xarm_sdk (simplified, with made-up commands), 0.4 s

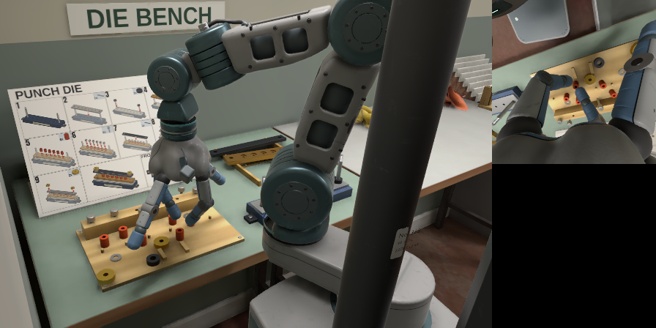R 328 249 90, 0 -1 -100, 81 59 -1, 14, tips 0 -17 157, 124 0 138, 0 17 158, -124 0 138. Base. Camera -296 411 514, 81 -37 -44, -40 -92 4
arm.set_servo_cartesian([328.1, 249.1, 90.3, -179.6, 0.7, 126.2])
arm.set_gripper_position(75)
arm.move_thumb(0.0, -16.6, 157.1)
arm.move_index(123.8, 0.0, 138.3)
arm.move_middle(0.0, 16.7, 157.8)
arm.move_ring(-123.9, 0.0, 138.2)
base.move(0.0, 0.0, 0.0)

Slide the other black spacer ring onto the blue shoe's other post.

arm.set_servo_cartesian([312.7, 308.9, 46.1, -180.1, 0.1, 124.3])
arm.set_gripper_position(73)
arm.move_thumb(0.0, -17.3, 157.1)
arm.move_index(123.6, 0.0, 138.8)
arm.move_middle(0.0, 16.8, 157.8)
arm.move_ring(-123.5, 0.0, 138.1)
base.move(0.1, 0.0, 0.0)
